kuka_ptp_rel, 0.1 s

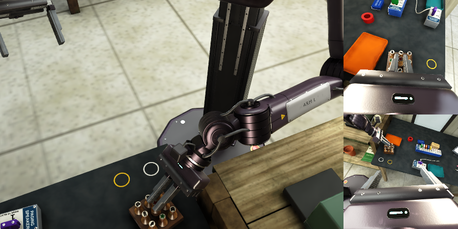R joints -5 76 21 113 -66 19 -134, 491 -297 1129, 47 62 -63, 88 -43 22, 110. L joints 19 24 -36 94 -22 -42 -138, 604 48 897, 68 -35 -65, -46 -89 0, 13. Torso joints 787. Camera 879 222 1599, -57 -28 -78, -44 90 0

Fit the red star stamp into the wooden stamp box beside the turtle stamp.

L: PTP_REL {A1 0.06, A2 -0.12, A3 -0.25, A4 -0.22, A5 0.31, A6 0.06, A7 -0.15}
L: GRIP(0.0)
